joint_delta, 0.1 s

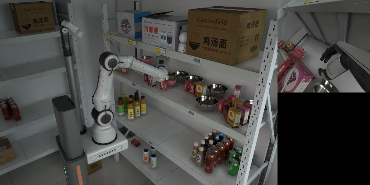R joints 1 6 113 -48 -68 69, 687 224 147, 55 60 -58, 34 47 81, 34, tips 21 39 176, 34 94 178, 9 94 178, -14 57 94, -30 55 85. Torso joints 590. Camera -386 -1224 768, 46 78 -43, 85 -52 -3

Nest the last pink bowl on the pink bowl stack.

R579575394409352652501t500500500i500500500r500500500l500500500
